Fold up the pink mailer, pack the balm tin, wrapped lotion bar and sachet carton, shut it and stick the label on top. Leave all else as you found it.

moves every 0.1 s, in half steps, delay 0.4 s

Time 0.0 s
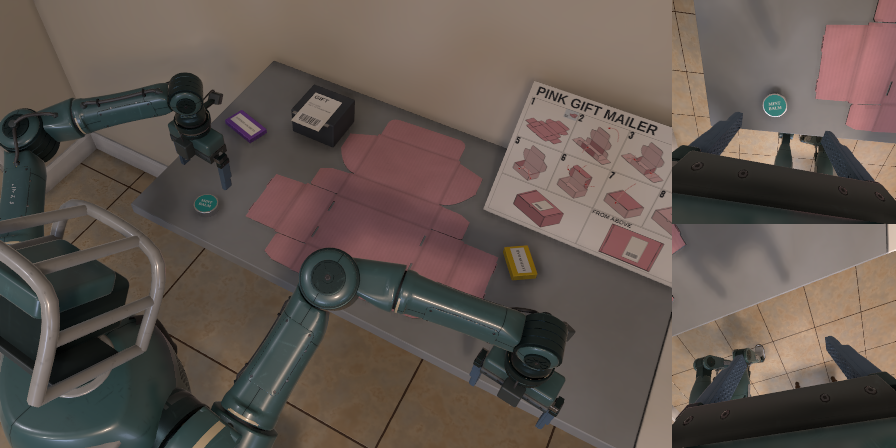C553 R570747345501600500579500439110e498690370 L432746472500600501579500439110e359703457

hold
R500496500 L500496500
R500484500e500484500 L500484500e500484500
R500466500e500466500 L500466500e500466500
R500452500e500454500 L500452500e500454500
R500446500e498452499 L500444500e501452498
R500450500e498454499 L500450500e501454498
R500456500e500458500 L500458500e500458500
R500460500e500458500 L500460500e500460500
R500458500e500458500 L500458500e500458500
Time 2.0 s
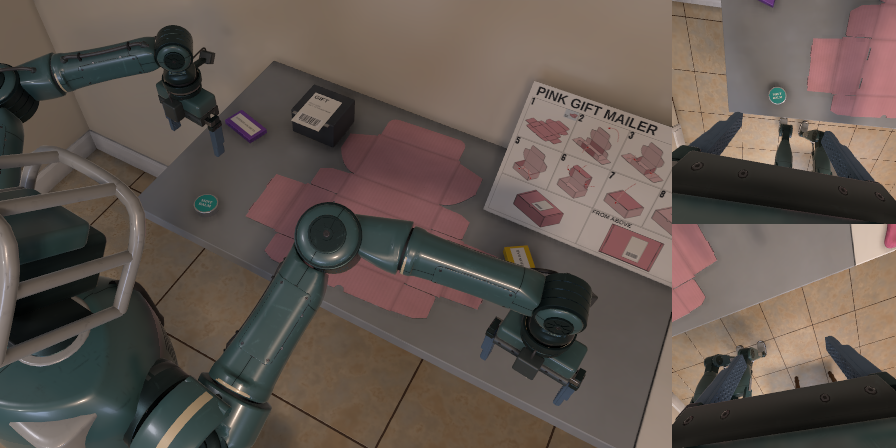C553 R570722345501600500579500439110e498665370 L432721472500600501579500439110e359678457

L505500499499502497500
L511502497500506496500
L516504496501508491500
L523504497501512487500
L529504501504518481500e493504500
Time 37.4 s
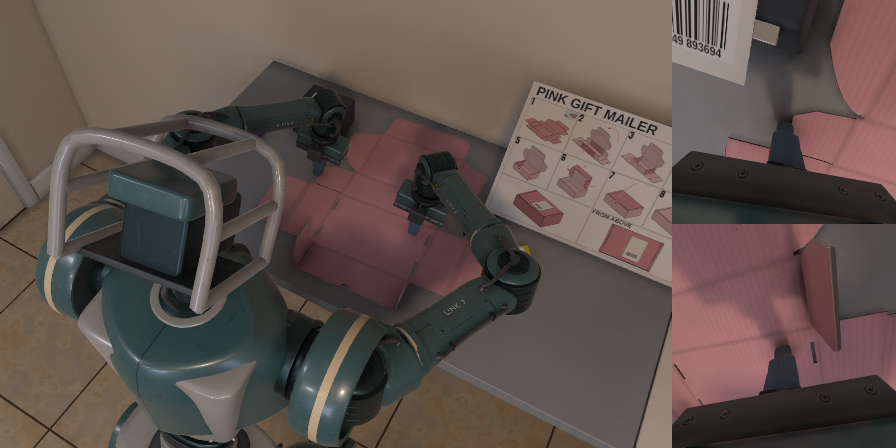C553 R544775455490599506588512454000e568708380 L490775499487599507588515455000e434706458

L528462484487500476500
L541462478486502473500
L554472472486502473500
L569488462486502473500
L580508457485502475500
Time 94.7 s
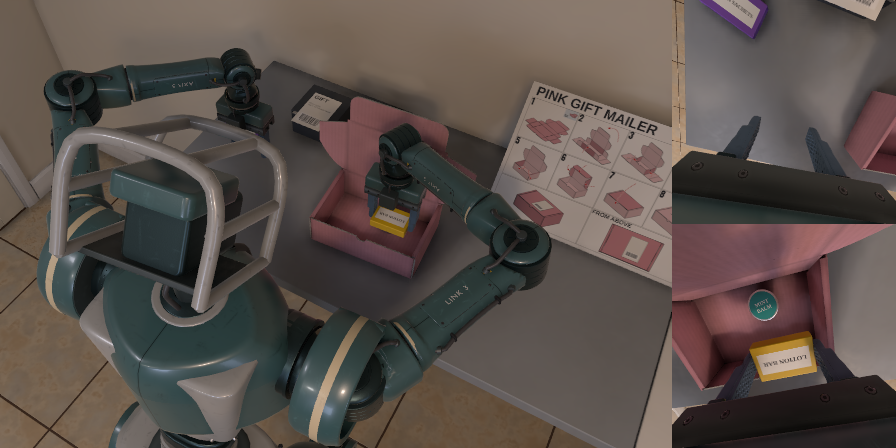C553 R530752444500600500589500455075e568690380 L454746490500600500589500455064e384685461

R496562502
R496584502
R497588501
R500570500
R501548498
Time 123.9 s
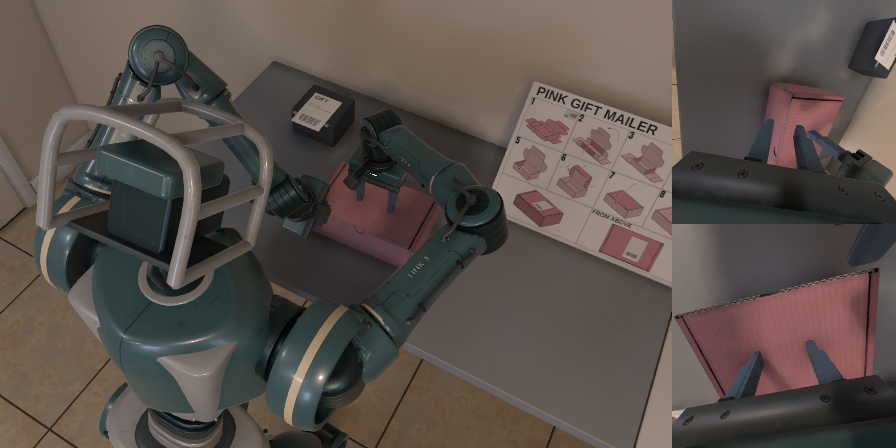C553 R522757459500600500412500547060e553686393 L490748450529582548542443571029e427646447

L456492593515510490500e365580561
L458492594513510489500e362588543
L460494595513510489500e368594526
L466496596513508489500e383596512
L485512596513508489500e418596509
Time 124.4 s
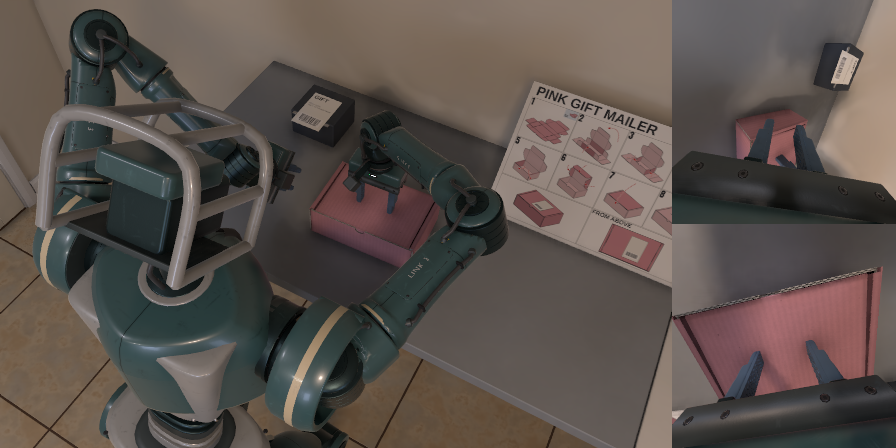C553 R522757459500600501412500547060e553686393 L476743472539573555543432560029e395659464

L506528595513510489500e456594511
L527542586512510488500e488590516
L539550575512508488500e515580518
L539546559511508490500
L536538545508508491500
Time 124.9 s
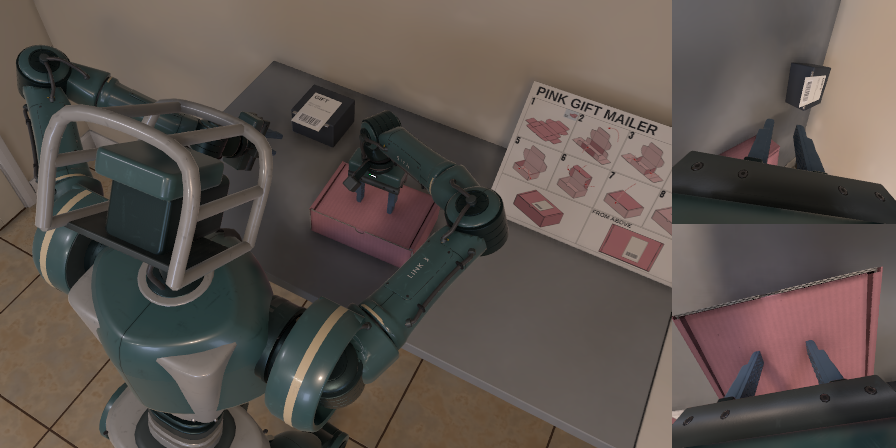C553 R522757459500600501412500547060e553686393 L468744496550562560541422547029e370683468

L536530538508506491500e520546510
Re501508503 L528526531506504494500e510562503
L515516518502502497500e498544499
hold
hold
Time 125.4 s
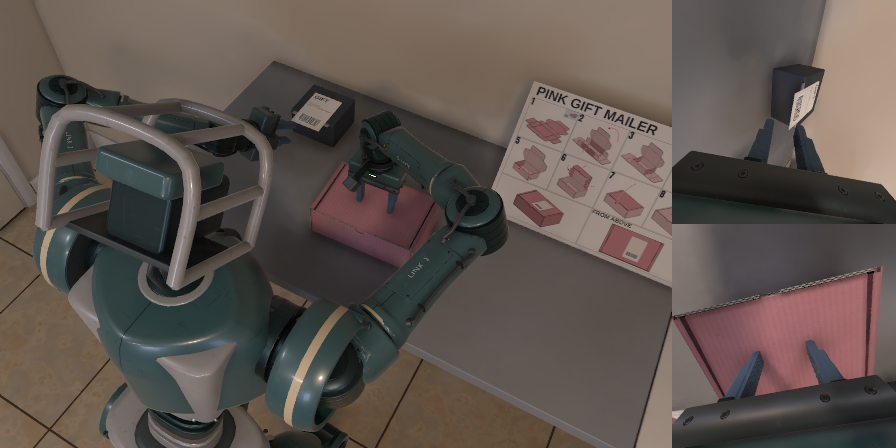C553 R522757459500600501412500547060e553686393 L476755513560552561537415537029e375699472

hold
hold
hold
hold
L502502501
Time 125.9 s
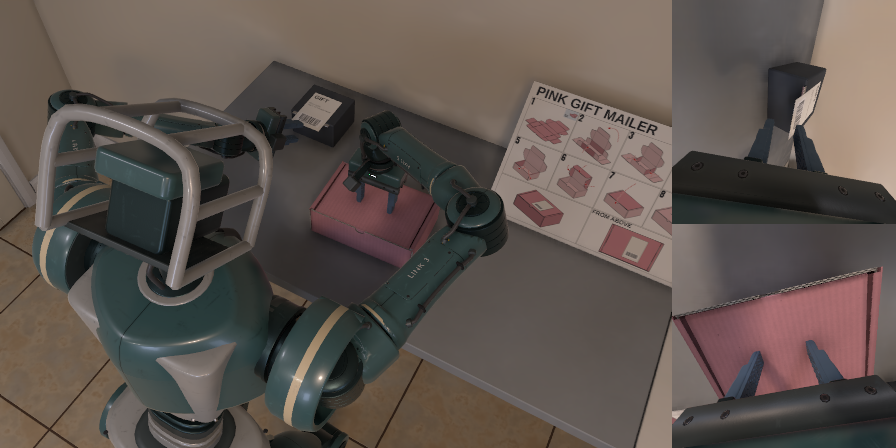C553 R522757459500600501412500547060e553686393 L479757516562550561535413535029e375704472

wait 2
R509476501500502500500 L508500510500502500500
R522444502501502498465 L516500519
R551444505505500499500e514468473 L524498531
R577474504507500497500 L523496535500500500472
R596494506 L515498525
R597498509504500498500 L505496510
R595500508507500497500 L500494500
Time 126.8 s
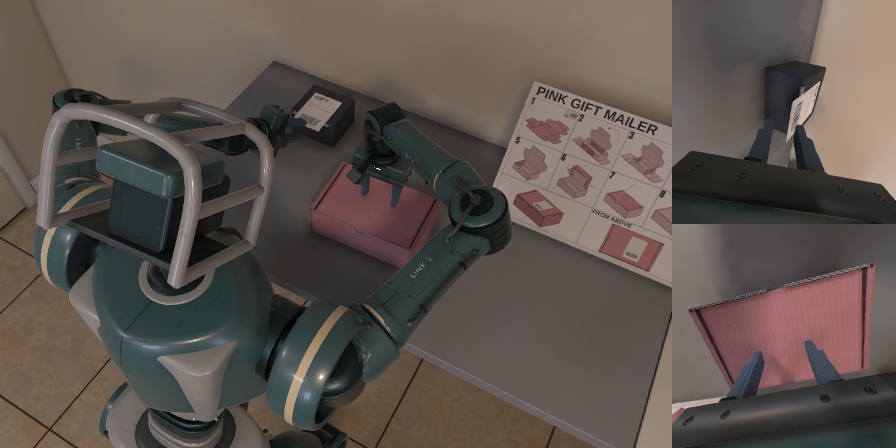C553 R527749460501600502412500547048e555682390 L482757519562550560536413535029e378704473

R589500507507502497500 L500494500
R559502503 L499502497
R522502502501500498500 L498506496
hold
R499498502 L496506495
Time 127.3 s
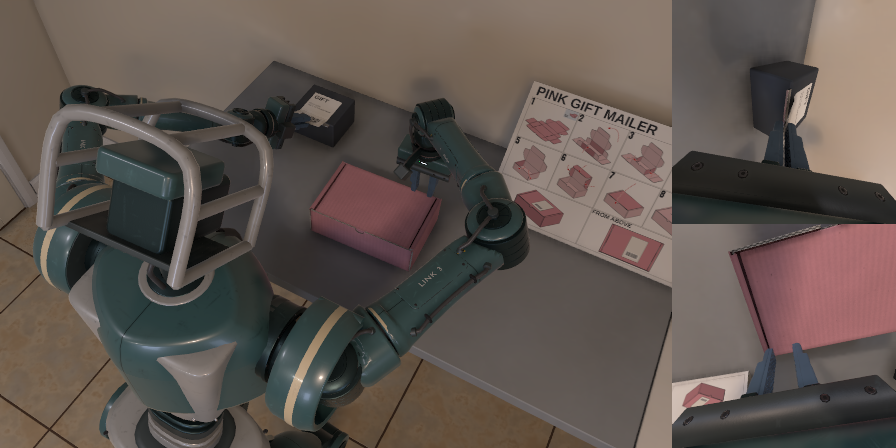C553 R552749461503600507412500548025e560684384 L484755523563549561535413534002e380703473

L491492488
L488472481
L487454478
L487450478
L485448475
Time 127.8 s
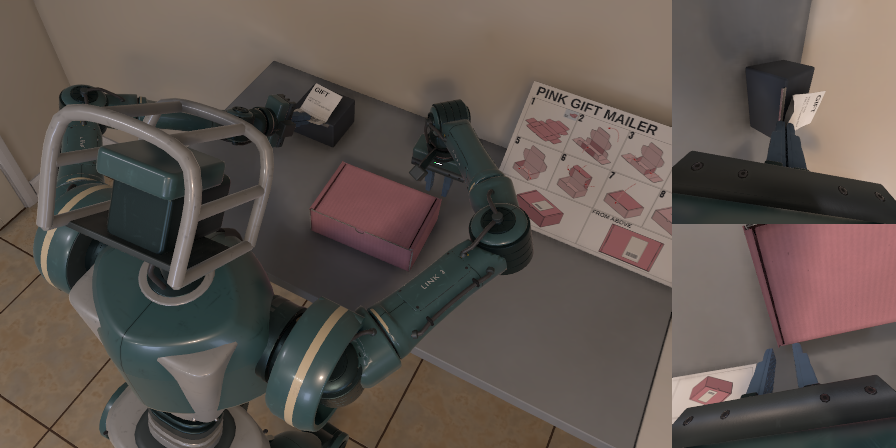C553 R555749462504600508412500548025e560685384 L483753522562549561535413534000e379702473

L482442471e476468490
L487440476e480466490
L490444485e486470492
L497466493e491480495
hold
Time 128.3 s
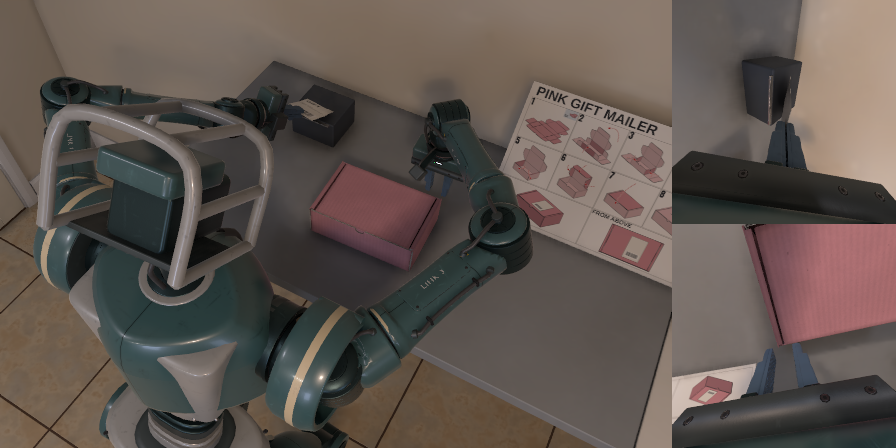C553 R555748462504600508412500548025e560684384 L479739515562550560536413535000e373695471

hold
hold
L528504468
L556508433
L576510413500498500500e573504523
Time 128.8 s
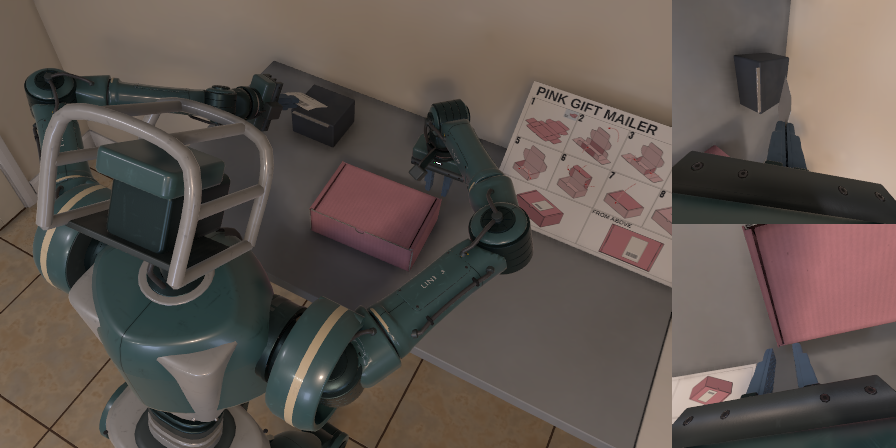C553 R555749462504600508412500548025e560684384 L478733514562550560536413535000e371691470

L575510414e584500520
L574510416e591498515
R500500500 L572510415500498500500e599506510
L572510415e599508506
L571510417500498500500e604506497
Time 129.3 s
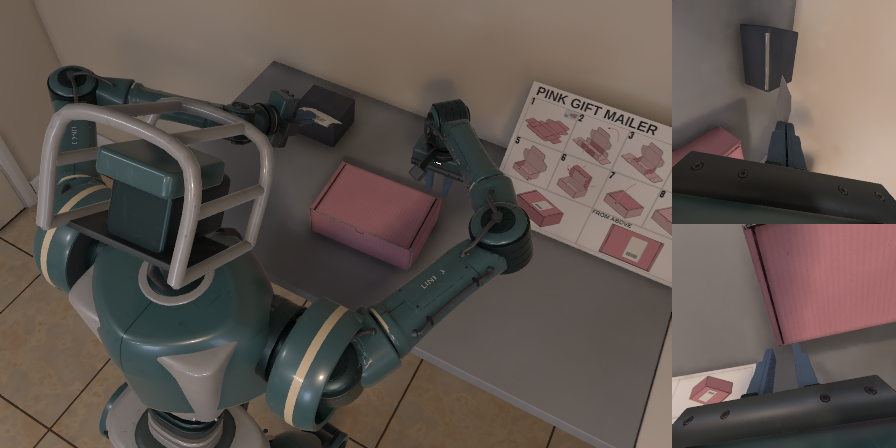C553 R555749462504600508412500548025e560685384 L492735499562550561535413535000e385692474

L573510418
L573508418502498501500
L573508418
L565512418500498500500
L535524434
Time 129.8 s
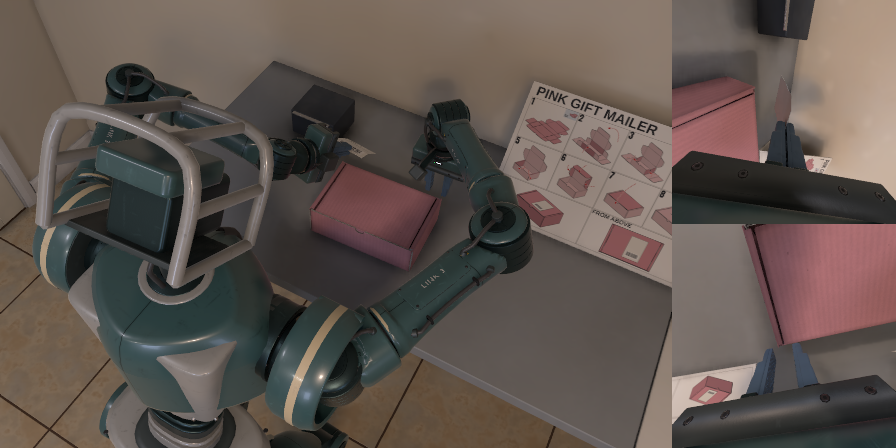C553 R555749462504600508412500548025e560684384 L511737477561549562534413536000e411693474

R495500501 L500538453
R463500511 L481544465
R430502523 L480546467
R414504527 L484550472e514524492
R414506527 L487554478
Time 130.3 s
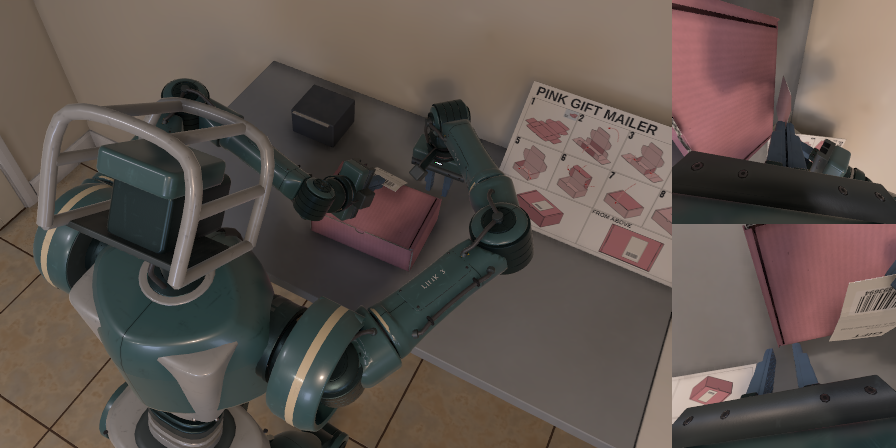C553 R555749462504600508412500548025e560684384 L523742459560549563534413536000e431698469

R420516517 L492534490
R432530508 L497514498
R460534501
R486530501 L500506500498500503500
R500520500
